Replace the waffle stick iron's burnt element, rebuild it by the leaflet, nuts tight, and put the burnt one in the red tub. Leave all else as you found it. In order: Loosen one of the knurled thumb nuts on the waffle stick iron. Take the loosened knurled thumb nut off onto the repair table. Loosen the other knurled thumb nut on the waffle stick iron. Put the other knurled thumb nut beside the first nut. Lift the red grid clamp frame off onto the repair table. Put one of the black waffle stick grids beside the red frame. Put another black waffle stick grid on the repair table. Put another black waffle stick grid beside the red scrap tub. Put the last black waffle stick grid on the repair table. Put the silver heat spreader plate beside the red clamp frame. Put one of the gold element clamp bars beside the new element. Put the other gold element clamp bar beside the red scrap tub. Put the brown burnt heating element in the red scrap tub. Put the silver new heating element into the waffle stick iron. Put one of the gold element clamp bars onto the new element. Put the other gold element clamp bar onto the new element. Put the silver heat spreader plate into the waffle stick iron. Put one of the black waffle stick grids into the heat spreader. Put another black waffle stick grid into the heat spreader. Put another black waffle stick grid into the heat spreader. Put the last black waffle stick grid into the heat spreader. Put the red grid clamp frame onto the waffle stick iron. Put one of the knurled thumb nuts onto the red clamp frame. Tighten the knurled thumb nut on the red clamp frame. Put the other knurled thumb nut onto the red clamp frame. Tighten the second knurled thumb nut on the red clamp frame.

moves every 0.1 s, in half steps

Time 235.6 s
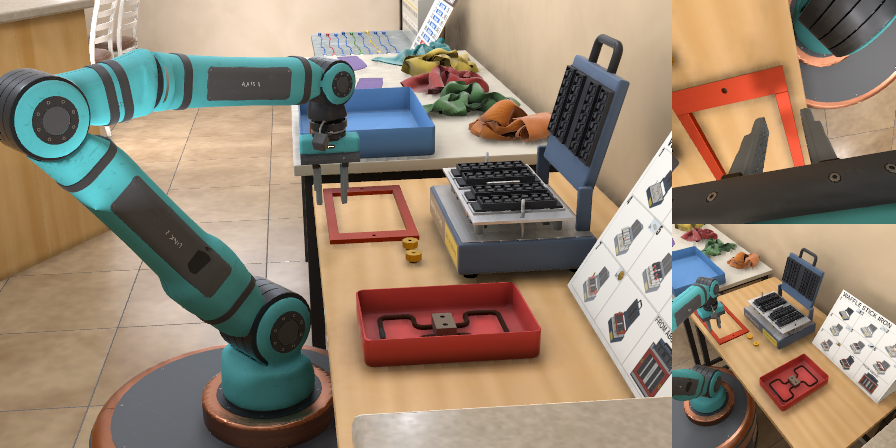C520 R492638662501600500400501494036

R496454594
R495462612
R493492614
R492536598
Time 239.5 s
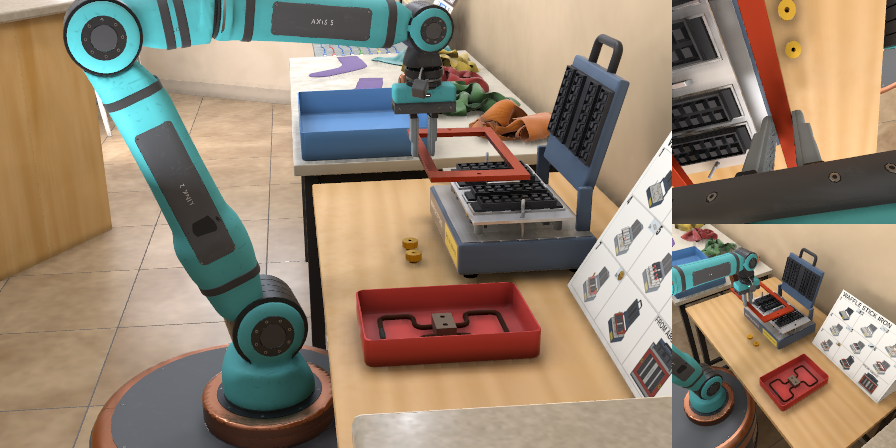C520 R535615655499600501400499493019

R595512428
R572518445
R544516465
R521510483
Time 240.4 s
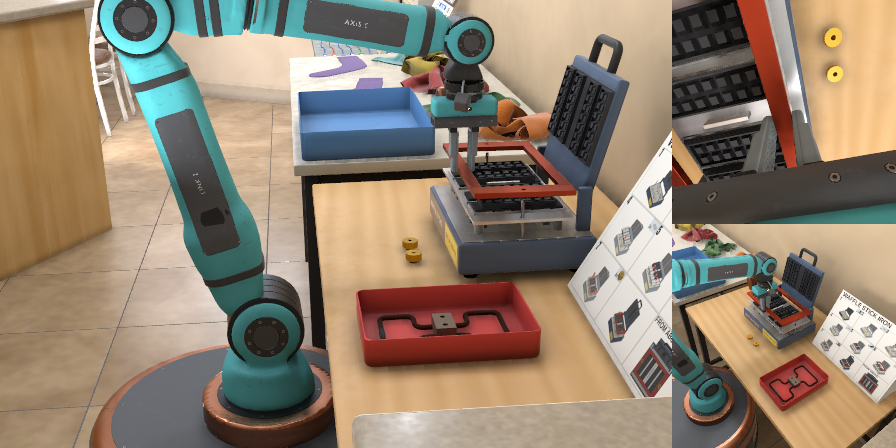C520 R552619643499600500400499494019

R498520498
R498520500
R498520500
R498520502
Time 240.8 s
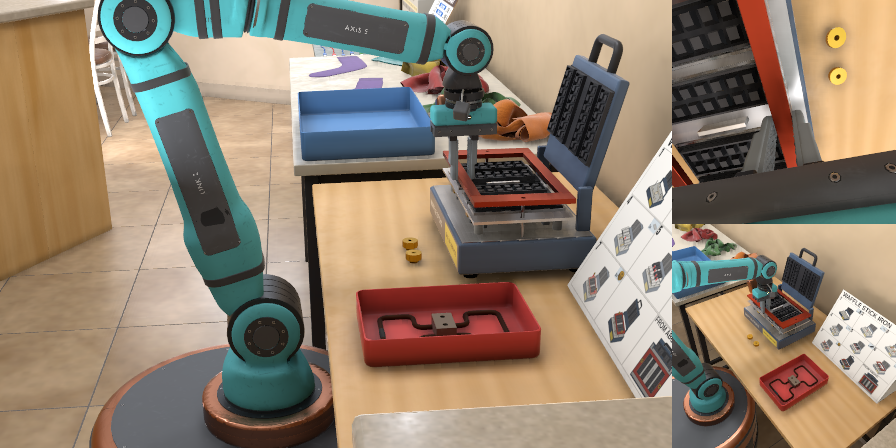C520 R552623643500600500400500494019

R500520500
R500518500
R502510500
hold
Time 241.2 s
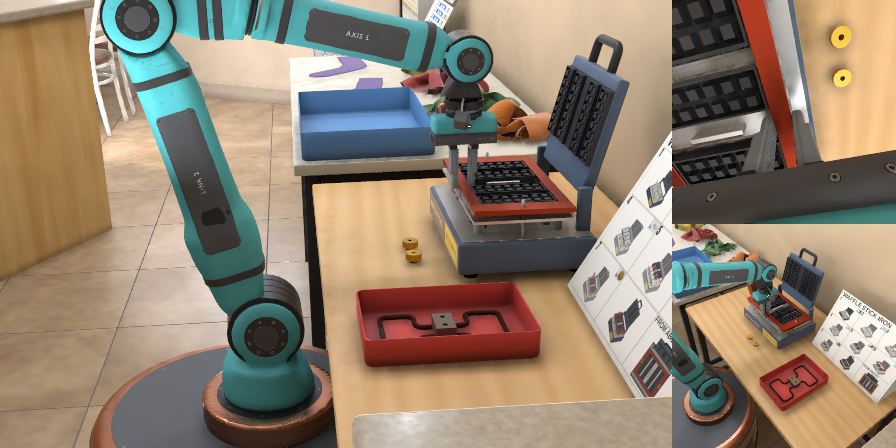C520 R552627642500600500400500494019

R500498504
R498498504
R494498502
R494498498
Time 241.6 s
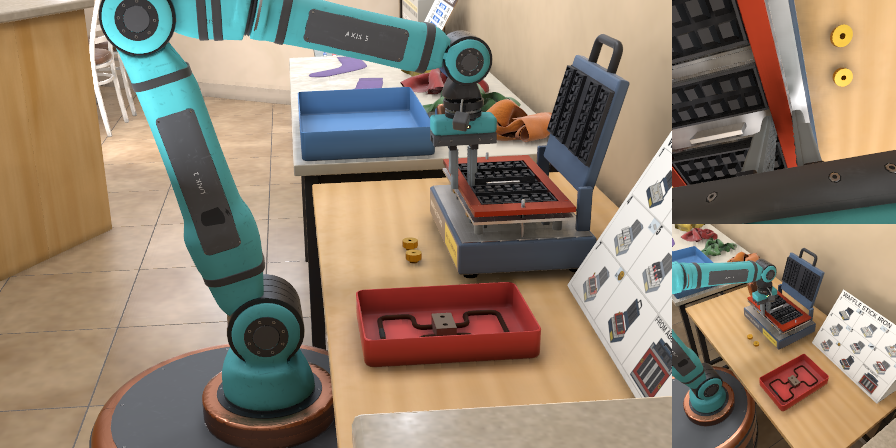C520 R552627643501600500400501494019

R496498496
R500498496
hold
R500498502
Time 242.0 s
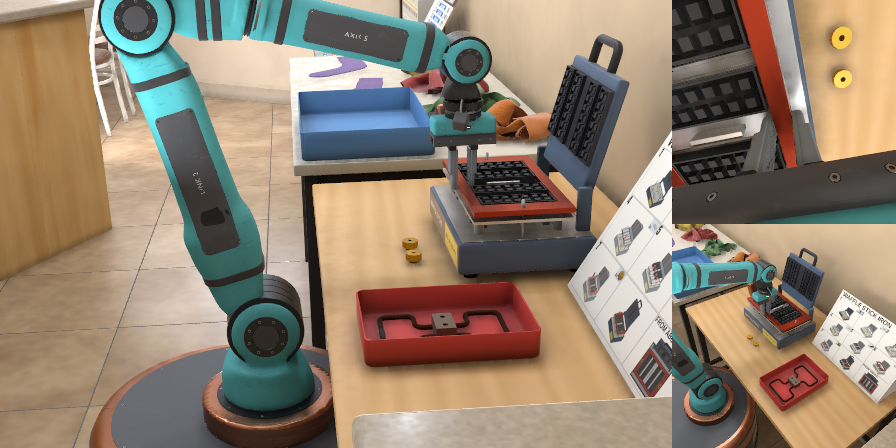C520 R552627642501600500400501493019

hold
hold
hold
R498500502500500502517
hold
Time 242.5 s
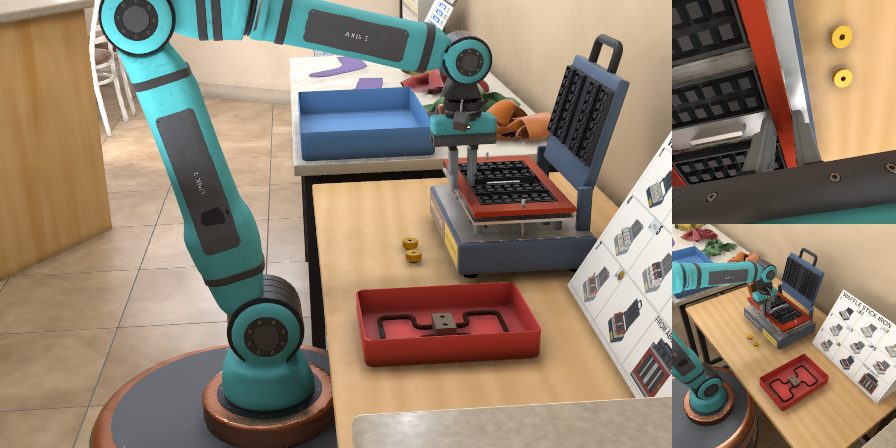C520 R552627642501600500400501494025

hold
hold
hold
hold
R498486500
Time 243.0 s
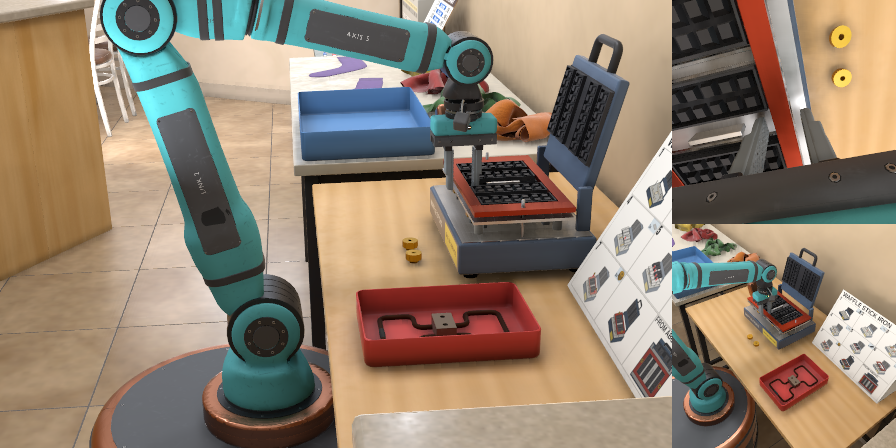C520 R552627643500600500400500494036

R496470500500498498506
R482450499500484498500
R462442498500468500500
R432468494500450500500
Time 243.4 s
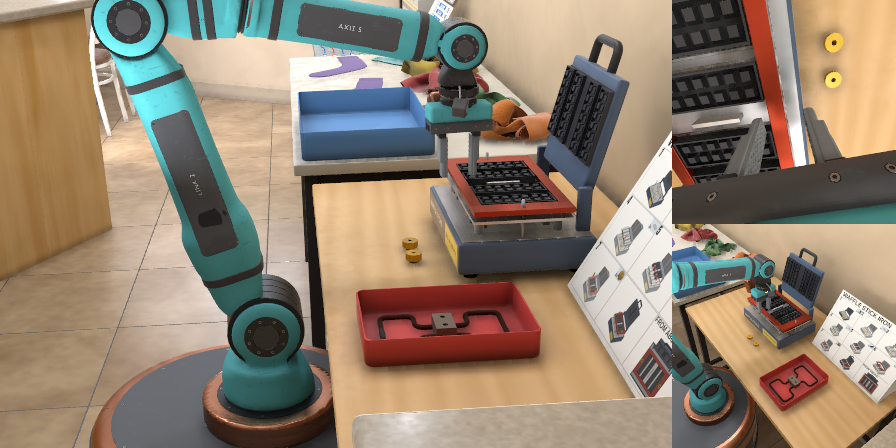C520 R549620642500600500401500483042

R406510491500440500500
R398556491500436500500
R406586492500434500500
R428606496499434502500
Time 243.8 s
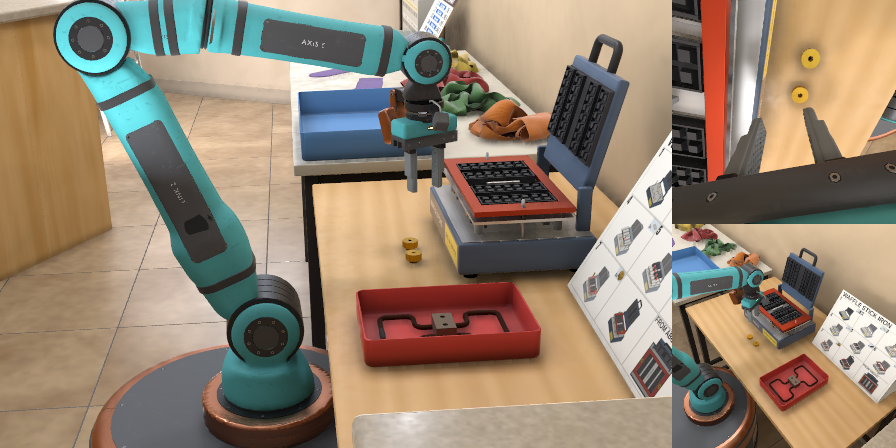C520 R533629641501600500414501449042

R449612498499438502500
R469596499500448500500
R486572499500462500500
R493540499
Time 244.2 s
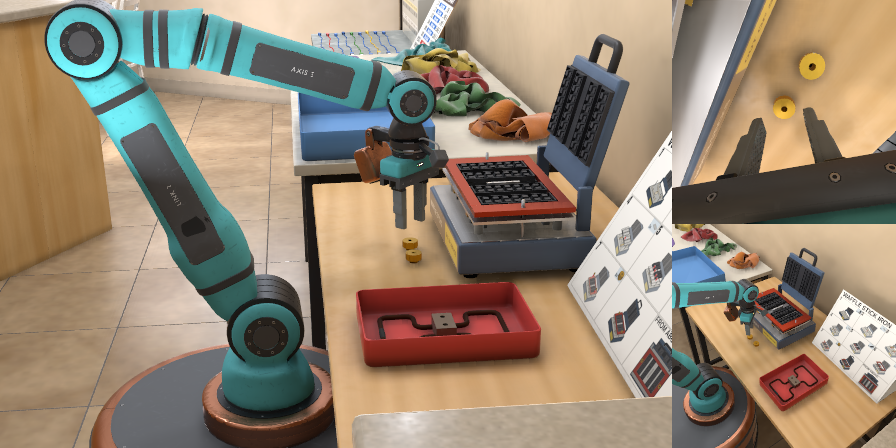C520 R528644641500600500432500426042

R497518500
R499504501500498500500
hold
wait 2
R500514500
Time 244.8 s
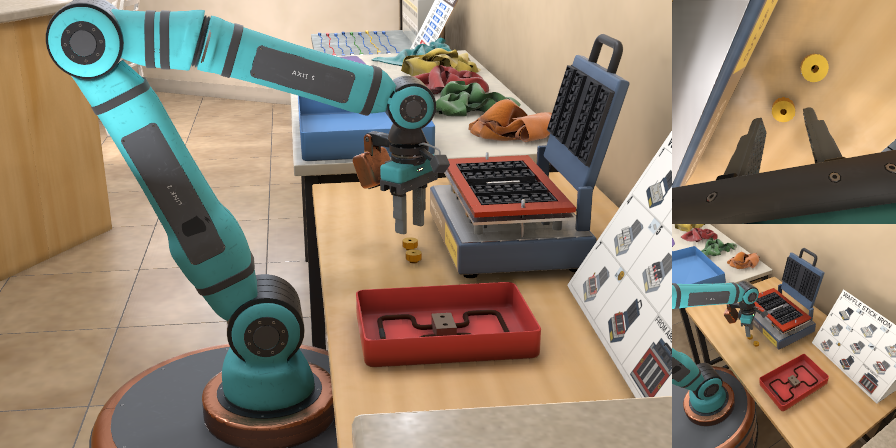C520 R528646641500600500434500425042

R500528500
R500538500
R500538500
R499534501
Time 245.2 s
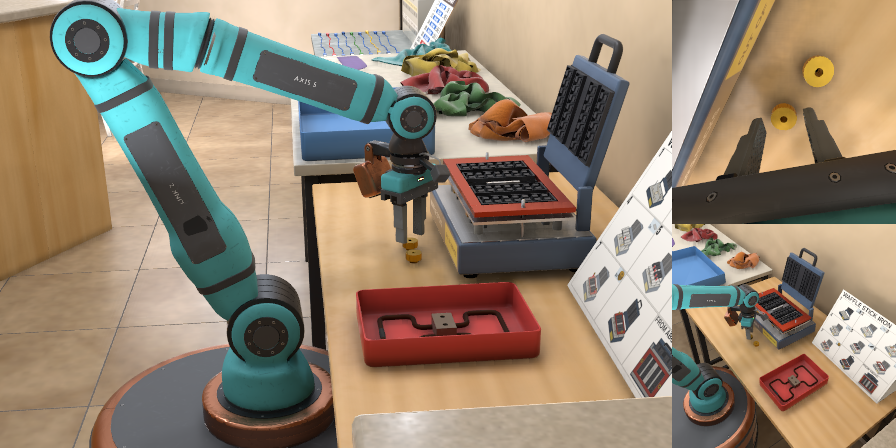C520 R528651640500600500434500425042

R499526501
R499516501
hold
hold
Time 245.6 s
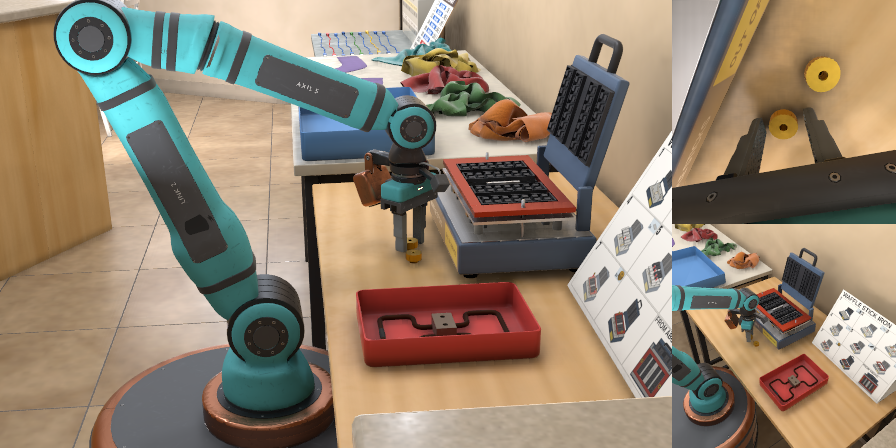C520 R528655641500600500434500425042

R500500500500500500460
R500498500500500500460
R500498500500500500465
hold
hold
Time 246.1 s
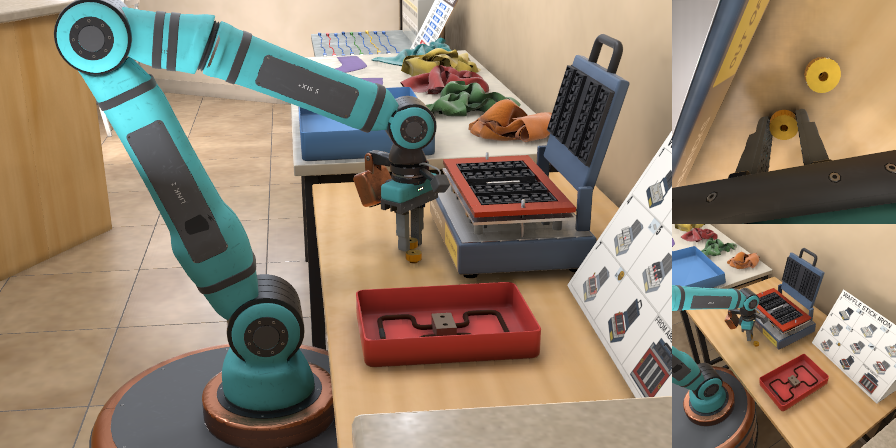C520 R528655640500600500434500425027

hold
R500478503500496500500
R503454503500492500500
R508418509500484500500
R517392517500478500500
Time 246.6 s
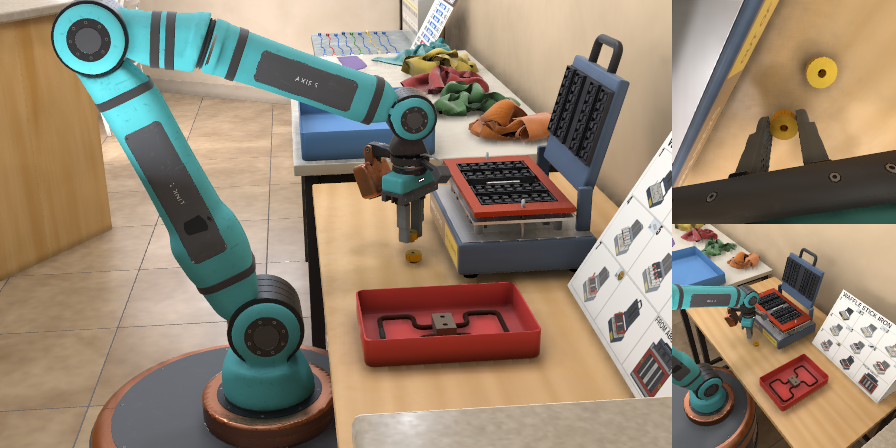C520 R529649641500600500437500423027

R531378532500472500500
R544378544500470500500
R559390556500470500500
R571402566500470500500
